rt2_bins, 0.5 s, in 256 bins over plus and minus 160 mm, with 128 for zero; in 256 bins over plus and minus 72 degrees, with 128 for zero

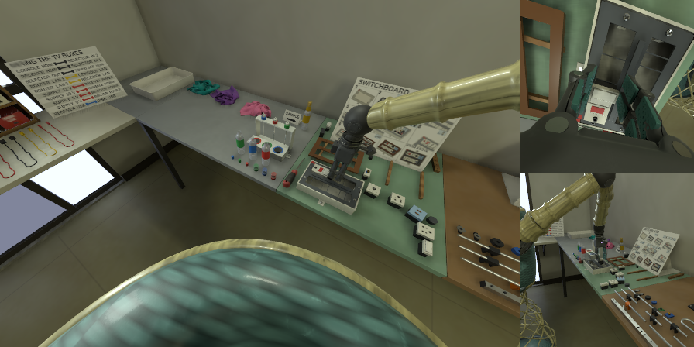R 636 -129 78, 2 -6 -100, -97 25 -4, 43. Base. Camera 123 23 602, 60 20 -77, 31 -95 0

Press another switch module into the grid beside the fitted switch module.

0 129 126 126 132 128 128 178 128 128 128
